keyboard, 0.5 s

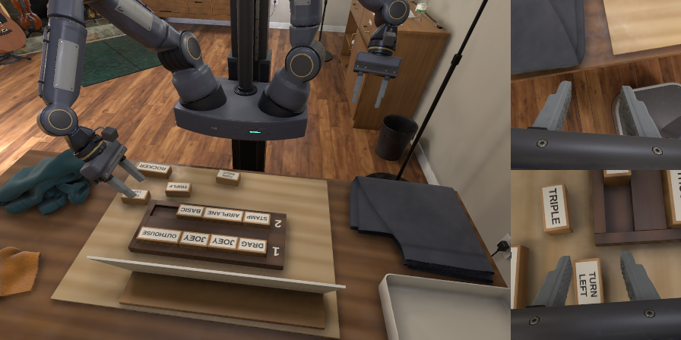R -301 545 524, 55 84 -5, -10 0 -100, 50. L 312 399 714, -19 86 -48, -93 0 37, 50. Base. Camera 629, 1 68 73, 100 -2 0

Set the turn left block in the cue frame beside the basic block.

R> a45 f1 w16
